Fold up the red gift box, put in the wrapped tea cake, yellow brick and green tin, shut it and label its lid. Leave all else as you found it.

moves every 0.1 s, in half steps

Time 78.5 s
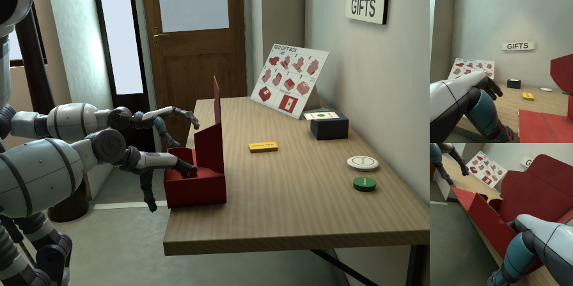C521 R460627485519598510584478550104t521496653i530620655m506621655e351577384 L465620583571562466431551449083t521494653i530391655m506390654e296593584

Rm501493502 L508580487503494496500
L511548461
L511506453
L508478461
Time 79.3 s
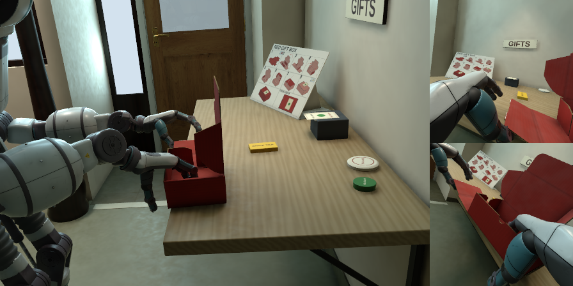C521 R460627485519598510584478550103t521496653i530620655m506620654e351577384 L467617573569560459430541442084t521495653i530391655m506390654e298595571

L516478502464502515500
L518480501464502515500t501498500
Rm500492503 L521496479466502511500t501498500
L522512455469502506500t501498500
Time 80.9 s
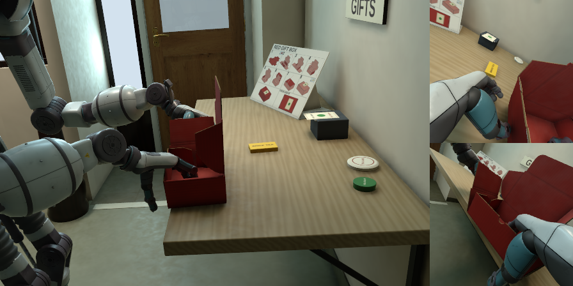C521 R460627485519598510584478550103t521496653i530620655m506620654e351577384 L482613544511555417409472469063t520480653i530398655m506395654e338595601

L510496483487522535500t502505500i500500499m500502500e576482535
L512494484487522535500t501512501i500496500e577482525
L510496483487520535500t502515500m500499500e576482519
L511496481487518533500t502508500i500500501m500501500e573486510
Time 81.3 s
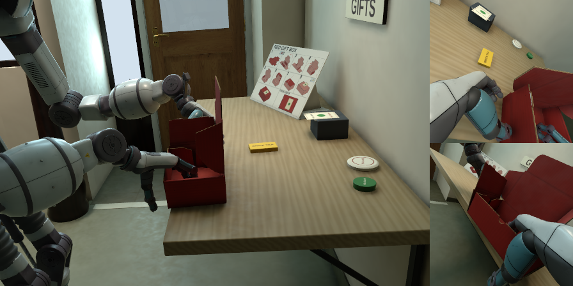C521 R460627485519598510584478550103t521496653i530620655m506620654e351577384 L482611540486546412415449486072t521489653i530396655m506396654e354592607

L508496473487506535500t502508500i500498500m500498500e553494493
L505496464489492533500t502508500i500496500m500496500
L501496464497478524500
Rm501493502 L498498471508470513500t501499500i500502500m500502500
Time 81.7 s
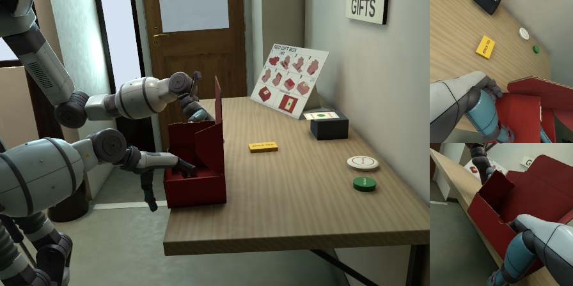C521 R460627485519598510584478550103t521496653i530620655m506620654e351577384 L483610535485538409428433483083t521497653i530393655m506393654e360592604

L495502475518468502500t500494500
L497504477519474493500
Rm501492503 L500506484513484492500t502493500
hold
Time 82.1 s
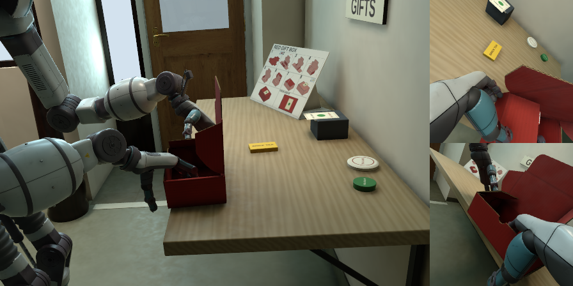C521 R460627485519598510584478550103t521496653i530620655m506620654e351577384 L482610532500548412430438466078t520494653i530395655m506396654e354594600

Lt502493501i500503500m500502500
Lt502480500i500512499m500506499
L503508492504500499500t503468497i500519498m500510498
L501512490514496488500t503462494i500525497m500512498
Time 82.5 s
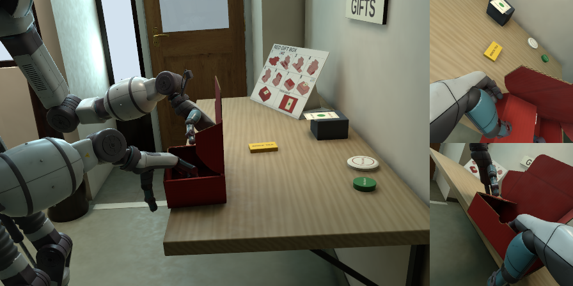C521 R460627485519598510584478550103t521496653i530620655m506620654e351577384 L482610532501549413430439464054t523478653i529402654m506404653e354594600

L498518486523494479500t501470494
L495522481531494480500t499484497i501514498m500506500
L495524479536496487500t497493499i501508499m500502501
L495530477539494493500t495498500i501502500m500498501
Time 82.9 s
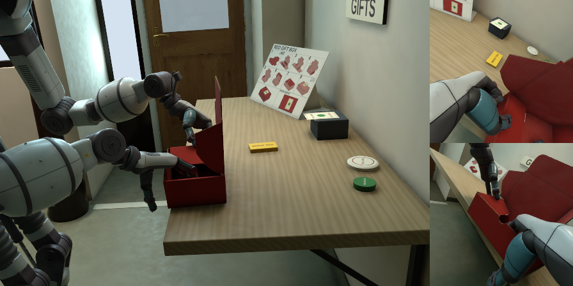C521 R460627485519598510584478549104t521496653i530620655m505621654e351577384 L482610532513566426426457449037t531469652i529412653m506411653e351595598

Rm502491503 L495534475538490499500t492507501i501495501m500493501
Rm502491503 L497532479526494502500t490512501i501491501m500491501
Lt489512501i501492501
Rm501490503 L505512495504502499500t489508501i500496501
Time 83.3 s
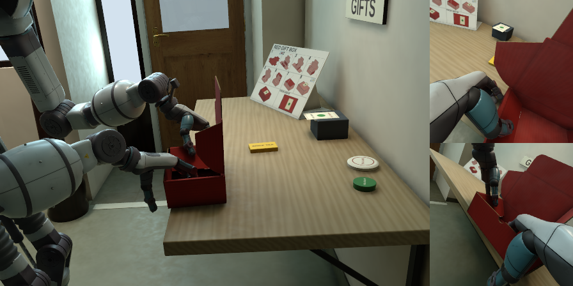C521 R460627485519598511584478549104t521496653i530620655m507621654e350577384 L481614529516576437429464439061t527483653i530401655m506402654e351597593

L504508499t490504500i500498500
Lt490501500
L502508500502502500500
R498540498 L501510496514496504500t495498500
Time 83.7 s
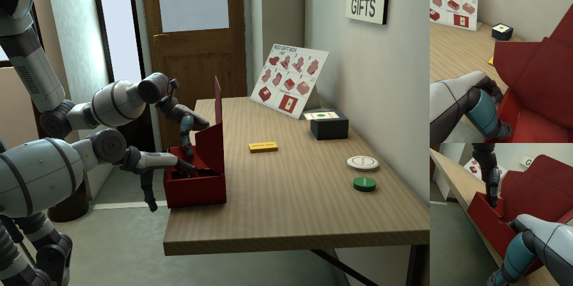C521 R460627485519598510584478550103t521496653i530620655m506620654e351577384 L481614529516577438429465439064t522486654i529400654m506402654e352597592

R498544500m500490503 L499512492525490506500t499491499i500505500m500502500
R498546500 L498514486533486507500t500479497i500512499m500506499
L498516486535484507500t502467494i500520497m500510498
L500516486535482509500t502466492i500521496m500510498e536502461
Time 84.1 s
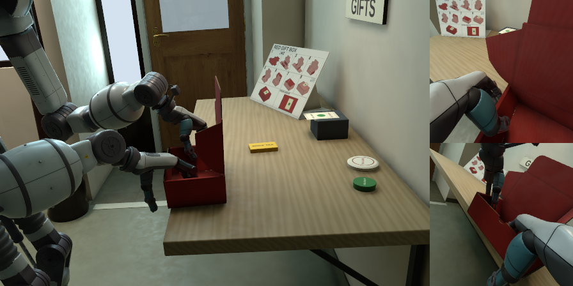C521 R460627485520597511584477549103t521496653i530620655m505620654e350577384 L480616528518589458438477425036t523465651i529408654m506410653e356598585

R498544498 L500516488531480510500t501473493i500525495m500510498e546496472
L498518488528478514500t499484496i500524495m500509499e549496468
L497522490526476516500t498491498i500518497
L495528489524476517500t496498500i500513498m500501501
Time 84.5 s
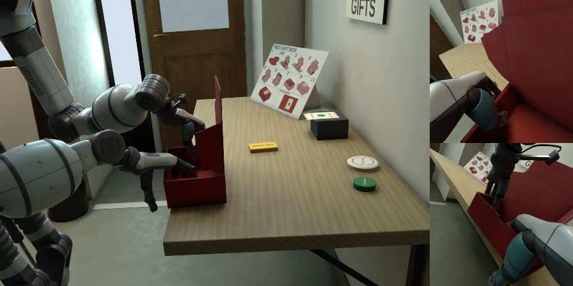C521 R460627485520597511584477549103t521496653i530620655m505620654e350577384 L479617527517596478454487412023t525459650i530413654m506420651e365597578

L493530489520476513500t495503501i500507499m500497502
L489530492512476500500t494506502i500505500m500495502
Rm502491503 L484528496504478484500t495507501i500503500m500496501
L482526499499478476500t497506501i500501500m500497501
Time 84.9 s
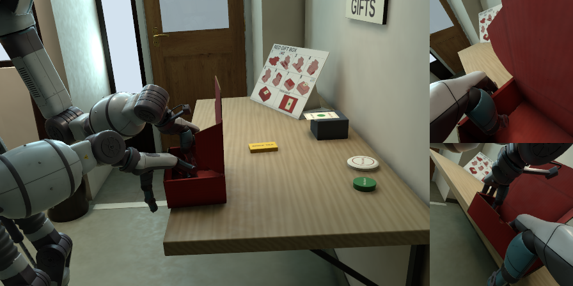C521 R460628485521597511584477549103t521496653i530620655m506620654e350577384 L476621526523596487470494405033t521468652i530413654m506415654e365598570

L484520502498478473500t499501500i500504499m500499500e450510499
L491514505499486482500t501487498i500511498m500503499
L499514508t503473492i500516496m500507498
Rm501490503 L503514510t503470490i500517495m500508498
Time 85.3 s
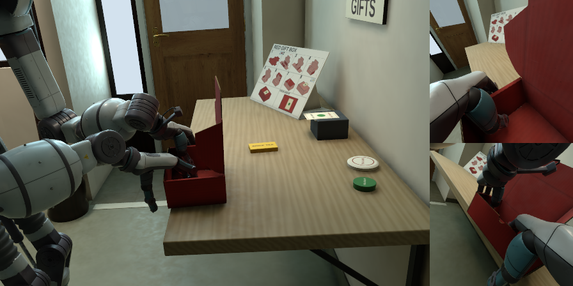C521 R460628485520597511584477549103t521496653i530620655m506620654e350577384 L475622527535593489478496403026t522465652i530418653m506420652e359600570

L503512510t503468489i499519494m500509498
L504510515i499520494
L504508515i499520494m500505499
Rm501490504 L504506513t503483494i500519494m500506499
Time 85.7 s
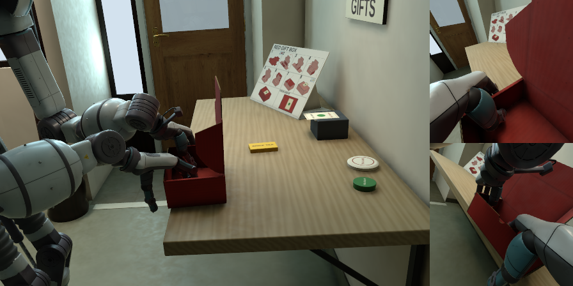C521 R460627485520597511584477549103t521496653i530620655m506620654e350577384 L475623528535593489478496403005t522452649i529425652m506428650e358600571

L502506512t502481493i500518494m500504500
L504508515t502478492i500518494m500504500
L504508515t502475490i500518493m500503500
L504508515t502474490m500503500
